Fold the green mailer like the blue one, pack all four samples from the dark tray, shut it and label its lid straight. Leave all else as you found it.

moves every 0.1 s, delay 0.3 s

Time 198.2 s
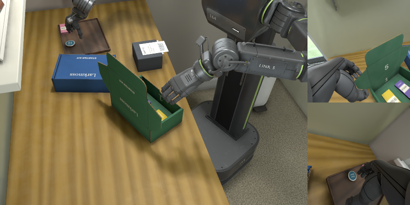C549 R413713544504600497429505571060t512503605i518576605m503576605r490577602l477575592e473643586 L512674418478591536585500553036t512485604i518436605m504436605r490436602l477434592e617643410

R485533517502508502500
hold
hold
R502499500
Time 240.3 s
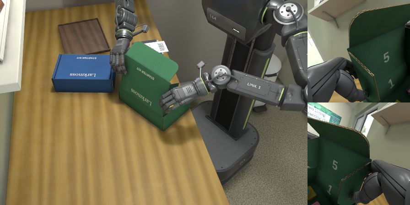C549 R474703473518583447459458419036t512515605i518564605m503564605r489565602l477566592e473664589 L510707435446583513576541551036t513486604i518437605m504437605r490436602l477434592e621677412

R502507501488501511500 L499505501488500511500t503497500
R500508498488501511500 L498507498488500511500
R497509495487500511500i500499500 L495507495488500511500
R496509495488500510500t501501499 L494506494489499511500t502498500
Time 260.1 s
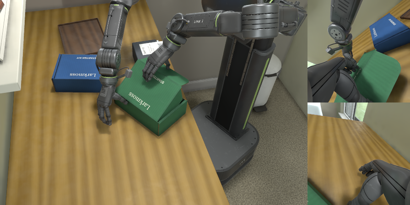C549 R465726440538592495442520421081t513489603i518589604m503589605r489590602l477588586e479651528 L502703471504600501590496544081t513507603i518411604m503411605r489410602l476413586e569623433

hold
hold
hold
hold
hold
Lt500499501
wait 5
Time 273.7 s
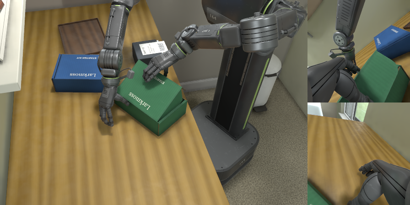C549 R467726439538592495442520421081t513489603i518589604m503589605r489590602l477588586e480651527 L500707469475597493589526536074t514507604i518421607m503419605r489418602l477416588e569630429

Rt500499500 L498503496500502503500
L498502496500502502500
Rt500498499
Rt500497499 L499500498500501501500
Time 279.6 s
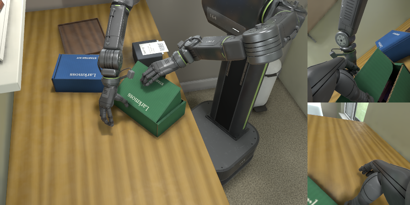C549 R467726439538592495442520421081t514496603i518589604m503589605r489590602l477588586e480651527 L498709465463593493588537530067t515500606i517419607m503421605r489421602l477421590e572636425

L504511505i500501500m500501500
L502506503499500503500i500501500
Lt500496500
hold
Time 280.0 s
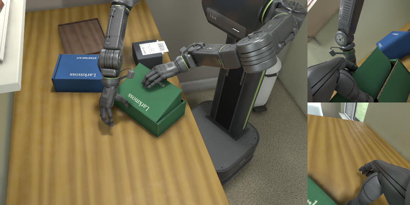C549 R467726439538592495442520421081t513496603i518589604m503589605r489590602l477588586e480651527 L499714466455589490584546529068t514499606i517417606m503420605r489421602l477421590e569643424

hold
hold
hold
hold
hold
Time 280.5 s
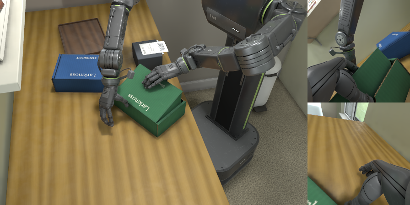C549 R467726439538592495442520421081t513496603i518589604m503589605r489590602l477588586e480651527 L499716467453587489583548528068t514500605i517418606m503420605r489421602l477421590e569645425

hold
hold
hold
hold
hold
hold
hold
hold
hold
Lt501495501
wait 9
R498499501 L501497504500499498500
R495499502 L503495508500498497500
R492499502500501500500t500497500 L504495510501497496500t499495500
R493500502t499496500 L505496510501497496500
R494500501t499496500 L506498508501497495500t497498500r500501500
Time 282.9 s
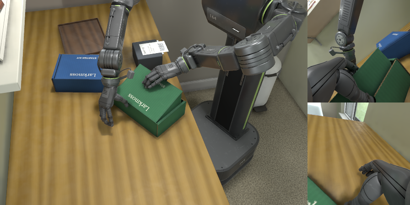C549 R466726439538592496442520421081t514495603i518589604m503589605r489590602l477588586e480651527 L499715468454588489583547529068t516500606i517418606m503420605r489421602l477421590e569645425

R496499500 L507499506501499494500t498499500m500502500r500502500l500501500
R497499498 L507503505502501492500
R498499497t500499500 L507507504504504490500e504491499
R499499498 L507510503505505488500i500501500
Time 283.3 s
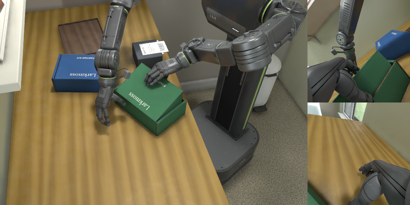C549 R463726439538592495442520421081t513490603i518589604m503589605r489590602l477588586e479653527 L501714471459591488584542533062t514495606i517419607m503421605r489422602l477421590e567643426

R500499499 L506512502505505488500l499497499
R500499500 L505513502504505488500
L504513501503504489500t500498500r500496500l499494498
L502509501502503493500t500497500i501500500
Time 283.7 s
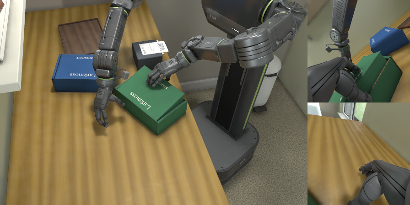C549 R462726438538592495442520421081t513489603i518589604m503589605r489590602l477588586e480654526 L504717472471595493591530530062t513494606i517419607m503420605r490423602l478425592e567640426

Lt500495500i501500500
Lt500495500i501500500m500503500
Lt500494500i500501500
Lt499511499i500495498m501499500
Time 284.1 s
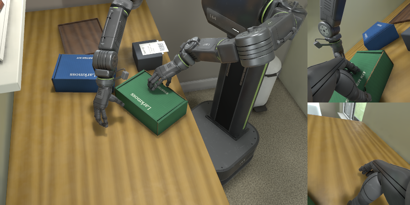C549 R462726438538592495442520421081t513489603i518589604m503589605r489590602l477588586e480654526 L505721472482598498595518527059t513493606i517422607m503421605r489420603l477420590e568639426

Li500493496
Li500491496
R501496500 L501497500t500503499i500493497m501503500r500502500l500502501
R498480498 L504481497500500499500t500494499i500502499m500509500r500507500l500507502e509482499
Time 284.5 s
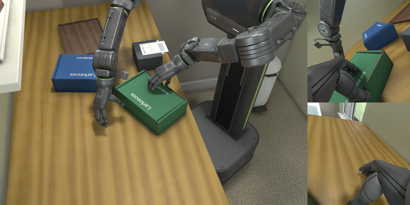C549 R462726438538592495442520421081t513489603i518589604m503589605r489590602l477588586e480654526 L505721472482598498595518527059t513493606i517422607m503420605r489419603l477419589e568639426

R496462496499500501500t500508502i500498501m500497500r500497500l500498501 L507464493501501498500t500490499i500511501m500512500r500511500l500511502e519467498
R497454500496500505500t500514501i500492501m500491500r500491500l500494503 L511459488501504496500t500489500i500516501m500512500r500511500l500510501e529460496
R500458507493499509500t500517501i500488501m500488500r500488500l500492504 L515464481502506493500t500490500i500515501m500505500r500511500e537462494
R501465518490499512500t500513500i500488500m500488500r500488500 L519472472502508491500t500496500i500512500m500505500r500505500l500505500e545471490
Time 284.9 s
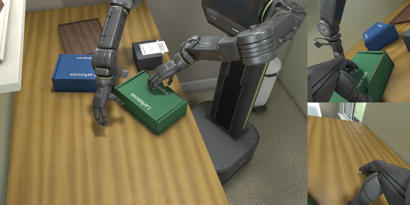C549 R461722437538592495442520421081t513489603i518589604m503589605r489590602l477588586e480654526 L506717471483598498595517527063t512497605i517417604m504425605r490423603l477424591e569638426

R501469528489498513500t500512500i500489500m500488500r500488500l500494503e489463540 L522476464503509491500t500497500i500505500m500503500r500504500e553485484
R501473540488498514500t500512500i500488500m500488500r500488500l500491502e487470551 L525481456503509491500i500501500m500501500e559499479
R502476548489498513500t500506500i500488500m500488500r500488500l500487502e484484562 L527484451503509491500t501486497i500506499m500504499e561510479
R503481555489497512500t500504500i500490500m500490500r500495500l500489501e481504572 L528488448503508492500t500499500i500501500m500501500e559520481
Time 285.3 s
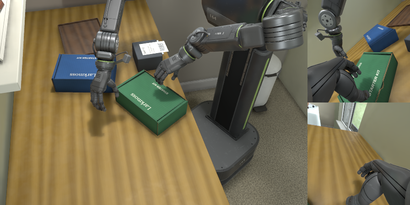C549 R460707440527595487441506420057t513506604i518576605m503577605r489577602l477580590e478641532 L511705463491600501598508519040t512487604i517434605m504434605r490434603l477433591e582624423

R503484558490498512500t500503500i500495500m500495500r500495500l500495500e483519577 L529491448502508492500t501488498i500508499m500504500e555529483
R502488560491498511500i500497500m500497500r500496500l500496500 L530495447502508492500t500506501i500498501m500499501e550531487
R501491560492499510500i500498500l500497500 L529497449501507493500e539524493
R502495561492499509500t501512497i500492498m500496499r500498500 L520499465501505495500
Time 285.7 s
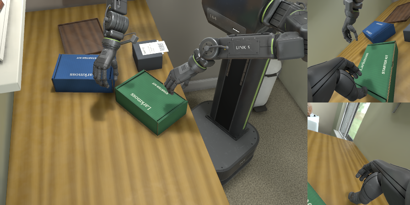C549 R461699457511596474444484419036t513515604i518563605m503563605r489565602l477567592e473633554 L521699445502600506600498509030t513480604i517438605m504437605r490436603l477434592e604626415

R503497557493499508500t500503500i500498500m500499500 L510499484
R501500541496499505500t500499500i500502500
R500501520m500502501
R499501506500500501500
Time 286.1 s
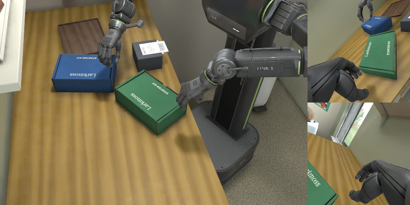C549 R461696475500594465448470420029t513519604i518559605m503561605r489562602l477564592e472641582 L529699429509599507600491502035t513484604i517437606m504436605r490436603l477434592e620635412

R500501500
hold
hold
hold
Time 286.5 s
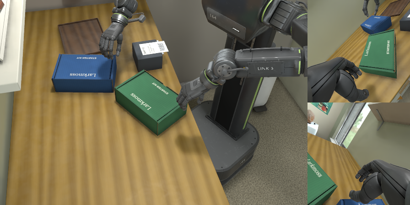C549 R462696486496592461450464421031t513518604i518561605m503561606r489562602l477564592e475645594 L529698428511599507599489501036t513485604i517436606m504436605r490436603l477434592e620635412

hold
hold
R500500501
hold
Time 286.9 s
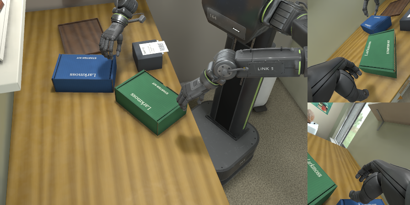C549 R462696486496592461450464421031t513518604i518561605m503561606r489562602l477564592e475645594 L530698428511599507599489501036t513485604i517436606m504436605r490436603l477434592e620635412

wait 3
B499502497
B494508488
B488517475
B482526462
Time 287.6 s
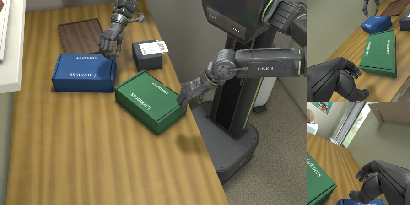C549 R461696486496592461450465421031t513518604i518561605m503561606r489562602l477564592e475645594 L530698428511599507599489501036t513485604i517436606m504436605r490436603l477434592e620635412

B477533450
B473540441
B470545433
B468549428
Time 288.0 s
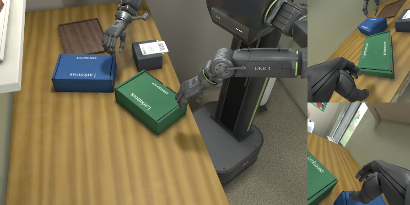C549 R465696493493592462444465425031t513518604i518561605m503561606r489562602l477564592e487645600 L529699431511599506599489494036t513485604i517436606m504436605r490436603l477434592e619635408

B467550426
B467550426
B468549428
B470546433
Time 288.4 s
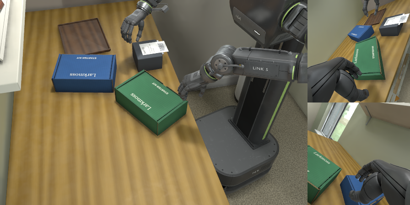C549 R482696512486592464431464437031t513518604i518561605m503561606r489562602l477564592e524645613 L532698439512599504596489475036t513485604i517436606m504436605r490436603l477434592e615635398

B473540440
B477533449
L500500501 B482526461
B487518473
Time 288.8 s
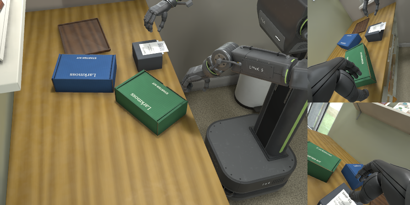C549 R503696529478592468419464454031t513518604i518561605m503561606r489562602l477564592e566645618 L537698446512599501588489454036t513485604i517436606m504436605r490436603l477434592e608635389

B493509486
hold
hold
hold
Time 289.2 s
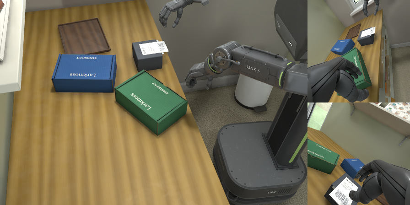C549 R517696535474592471414464464031t513518604i518561605m503561606r489562602l477564592e590645617 L540699449512599500582489444036t513485604i517436606m504436605r490436603l477434592e603635384

hold
hold
hold
hold
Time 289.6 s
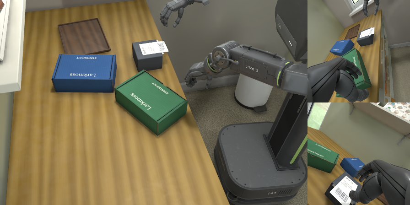C549 R517696537474592471413465465031t513518604i518561605m503561606r489562602l477564592e592645617 L539699450513599499581489443036t513485604i517436606m504436605r490436603l477434592e603635384

hold
R508512500499504506500
R515524499498508512500
R518531498496511516500
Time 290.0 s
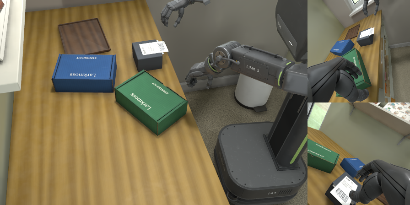C549 R518696536474592471413464465031t513518604i518561605m503561606r489562602l477564592e592645617 L540698450512599499581489443036t513485604i517436606m504436605r490436603l477434592e604635384

R515532499495511517500
R509533498495508518500
R504534498495505519500e494535492
R500536498494502520500e492534489
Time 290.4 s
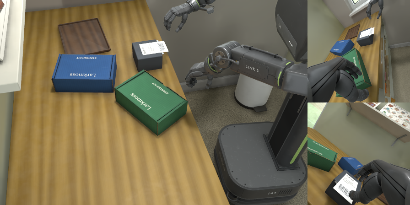C549 R521703536462588473415455472031t513518604i518561605m503561606r489562602l477564592e593654618 L540698450512599499581489443036t513485604i517436606m504436605r490436603l477434592e604635384

R498535499494501520500e491532487
R499524498496500514500
hold
hold
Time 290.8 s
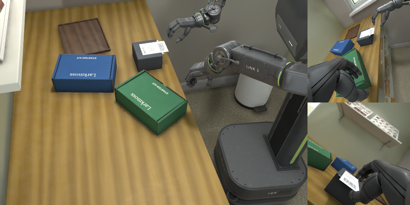C549 R522715536440575472426435483031t513518604i518561605m503562606r489562602l477564592e592667616 L540699450512599499581489443036t513485604i517436606m504436605r490436603l477434592e603635384

R501499500
hold
hold
hold
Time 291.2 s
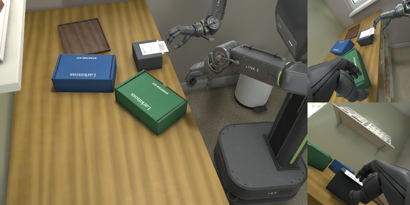C549 R521721535431566469435426485031t513518604i518561605m503562606r489562602l477564592e590673614 L540699450512599499581489443036t513485604i517436606m504436605r490436603l477434592e603635384

R491499497t500501500m500499500r500498500l500497500
R481499494t500506499i500497499m500498499
R475498491t500502500i500498500m500497499l500499500
R475498491t500502500i500499500m500499500r500499500l500499500
R484498494t500505499i500498500m500498500
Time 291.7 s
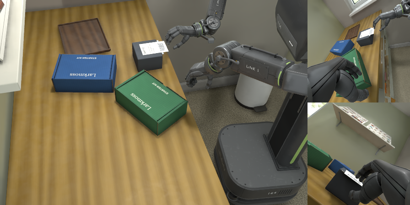C549 R519721535432566469435426485031t513518604i518561605m503561606r489561602l477562592e589673613 L540698450512599499581489443036t513485604i517436606m504436605r490436603l477434592e603635384

R493498498t500499500i500501500m500501500
Rt500503500i500498500m500499500
R501499500t500498501i500499500m500498500r500498500l500498500
Rt500502501i500496501m500496501r500495500l500495500
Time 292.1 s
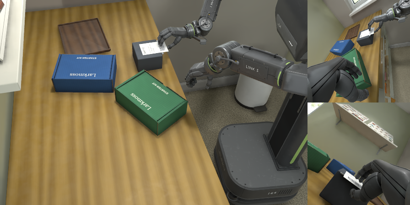C549 R511721532432566469435426485024t513523604i518559605m503559605r489559602l477561592e585674609 L540699450513599499581489443036t513485604i517436606m504436605r490436603l477434592e603635384

Rt500503500i500496500m500495500
Rt500504500i500496500m500495500r500495500l500495500
Rt500504500i500494500m500494500r500495500l500494500
Rt500503500m500495500r500495500l500494500
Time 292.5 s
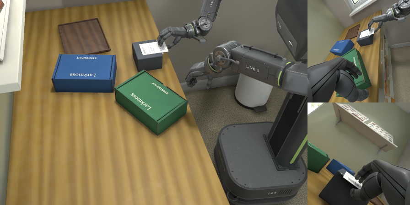C549 R511721532432566469435426485022t513523604i518557605m503557606r489556602l477558592e585674609 L540698450512599499581489443036t513485604i517436606m504436605r490436603l477434592e603635384

Rt500503500i500495500m500495500r500495500l500494500
Rt500504500i500494500m500494500r500495500l500494500
Ri500494500m500499499r500495500l500494500
Rt500505500i500494500r500495500l501495500
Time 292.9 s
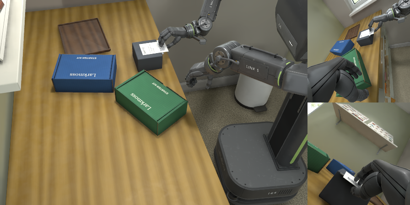C549 R511721532432566469435426485011t513527604i518551606m503551606r489551602l476551592e585674609 L540699450513599499581489443036t513485604i517436606m504436605r490436603l477434592e603635384

Rt500502499m500496498r500499500l501496500
Rt500507498i500497498m500496499r500498499
R500500500t501509497i500496498r500497499
R502495501
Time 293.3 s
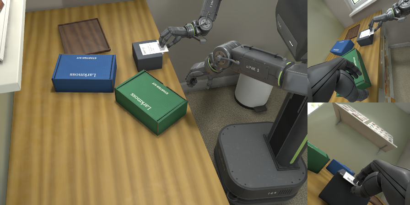C549 R511721532431566470435425485008t513527605i518546606m503549605r489547603l477545592e585674609 L540698450512599499581489443036t513485604i517436606m504436605r490436603l477434592e603635384

R504488501
R504480501i499495498m500496499r501497499e502489505
R504472501t500505498i499494497m500497499r501497499l500499500e502485506
R501464500t500505498m500497499e501482505
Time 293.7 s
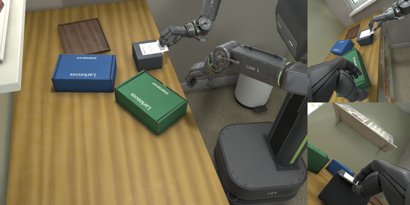C549 R511720532431566470435425485003t513531604i518545605m503548605r489547603l477543592e585674609 L540699450512599499581489443036t513485604i517436606m504436605r490436603l477434592e603635384

R497458499t500507498i500495498m501497499
R492454498
R491455497
R494468498i499494498m500497499l500499500
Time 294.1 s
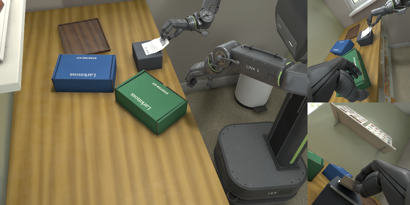C549 R512709532432566470435426485000t513534603i517543604m503545604r490543602l477542592e586669612 L540698450512599499581489443036t513485604i517436606m504436605r490436603l477434592e604635384

R498484499
hold
hold
hold
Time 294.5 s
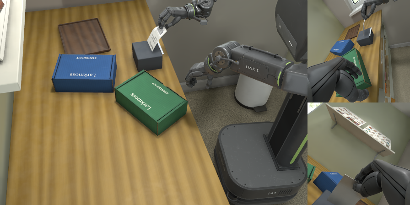C549 R509695532432566470435426485000t513534603i518543605m504545605r490543602l477542592e586662613 L540699450513599499581489443036t513485604i517436606m504436605r490436603l477434592e603635384

R497499480500496500500e485498487 L496501494500497500500
R494498460499493500500e474500477 L491502489500495500500
R492498446499490499500e467500468 L487504484500493500500
R491498444498489499500e469502466 L486504483500493500500
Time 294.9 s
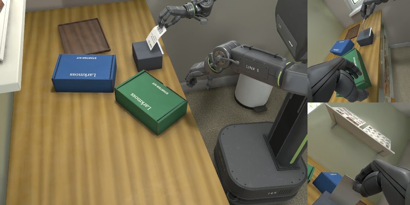C549 R508695531432566469435426485000t513534603i517543605m504544605r490543602l477541592e586662613 L540699450512599499582489443036t513485604i517436606m504436605r490436603l477434592e604635384

R492497444498489499500e471501465 L486504484500493500500
R492497444498489500500e473504463 L487503485500493501500
R493497444498489500500e474502460 L487503485500493501500
R492498444498489499500 L486503484500493500500
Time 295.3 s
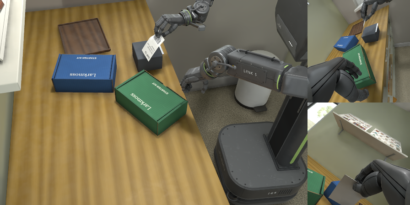C549 R504695512437566460436426478000t513534603i517543605m504544605r490543602l477541592e576662604 L535700445513599501586489450036t513485604i517436606m504436605r490436603l477434592e603636384

R492498444498489499500m500496499 L486504484500493500500
R491498444498489499500 L486504485500493500500
R492497445498489499500e484506455 L487504485500493501500
R492497445498489499500e486505453 L487503485499493501500e496508500
